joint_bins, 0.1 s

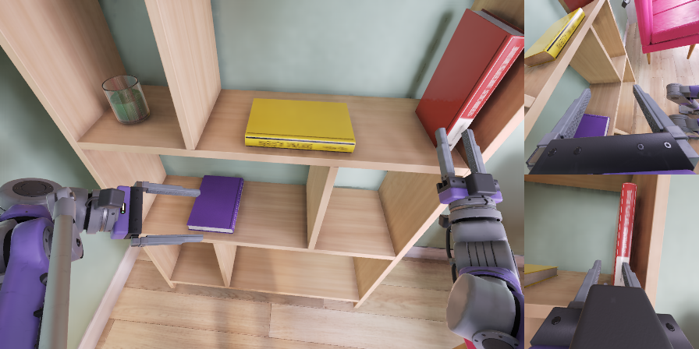R joints 26 -11 105 147 42 -139, 524 -326 983, 94 0 35, 0 -100 0, 39. L joints 35 -19 87 67 91 54, 359 168 879, 40 -77 -51, -91 -25 -33, 80. Torso joints 21. Head 6 46. Camera 88 8 1291, 69 7 -72, 10 -99 0

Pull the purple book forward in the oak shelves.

128 127 128 128 128 128 124 128 128 128 128 128 128 255 128 128 128
